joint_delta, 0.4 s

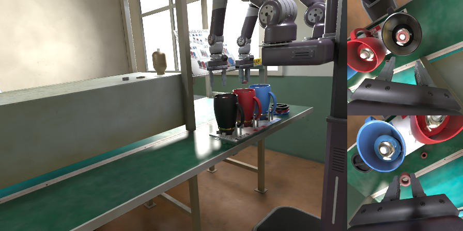R joints -6 31 37 90 -1 21 27, 437 -149 990, 1 -1 -100, 33 94 0, 30. L joints -11 45 2 118 -1 16 -24, 409 124 1010, -1 1 -100, 59 81 0, 52. Torso joints 868. Base. Camera -418 1100 1197, 75 -61 -25, -64 -76 -9

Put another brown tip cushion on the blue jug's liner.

R512407569619451392541499 B500500500
